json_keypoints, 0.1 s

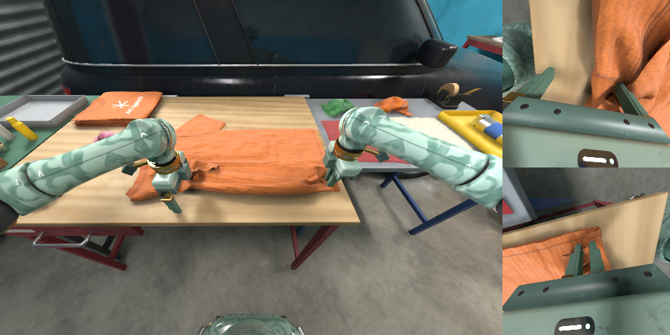R 519 -251 820, 0 0 -100, -100 0 0, 13. L 479 209 817, 0 0 -100, 100 0 0, 110. Base. Head 0 49. Camera 197 0 1250, 66 0 -75, 0 -100 0
{"right": {"points": [519.8, -250.5, 939.7, 535.8, -250.9, 819.6, 502.9, -250.8, 819.7]}, "left": {"points": [478.3, 208.7, 937.4, 543.8, 209.2, 817.7, 413.9, 208.9, 817.1]}, "base": [0.0, 0.0, 0.000], "head": [0.000, 0.850]}

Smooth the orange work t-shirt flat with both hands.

{"right": {"points": [529.8, -251.8, 939.2, 546.2, -252.2, 819.2, 513.3, -252.2, 819.3]}, "left": {"points": [479.5, 208.5, 936.7, 544.6, 209.1, 816.9, 415.2, 208.7, 816.5]}, "base": [0.2, 0.0, 0.000], "head": [0.000, 0.848]}
